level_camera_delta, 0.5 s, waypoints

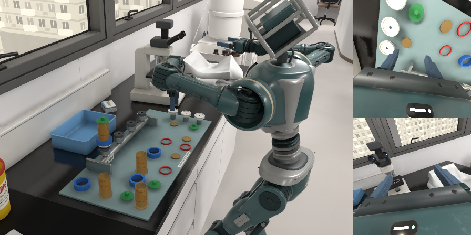R 273 467 1845, -81 1 58, 58 -1 81, 110. L 9 685 1487, 1 100 0, -23 1 -97, 67. Base. Camera 1662, 1 45 89, 100 -3 0

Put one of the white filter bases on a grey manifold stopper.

R500500500 L561529562500500500500
